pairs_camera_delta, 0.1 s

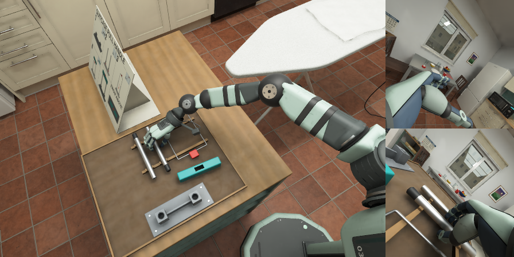R -133 66 844, -26 69 68, -83 20 -52, 29, tips 13 18 104, 18 60 105, 3 60 105, -10 60 102. L 2 355 227, -52 -71 48, 85 -48 22, 81, tips 13 10 103, 18 -89 104, 3 -89 105, -11 -90 102. Base. Camera 794, -5 -49 -87

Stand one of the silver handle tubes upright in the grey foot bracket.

R: position x=+1 y=+0 z=+0 grip=-6 thumb thumb_x=+0 thumb_y=+4 thumb_z=+0 index index_x=+0 index_y=-4 index_z=+0 middle middle_x=+0 middle_y=-5 middle_z=+0 ring ring_x=+0 ring_y=-5 ring_z=+0 | L: position x=+0 y=+0 z=+0 | base forward=+0 left=+0 turn_left=+0.0
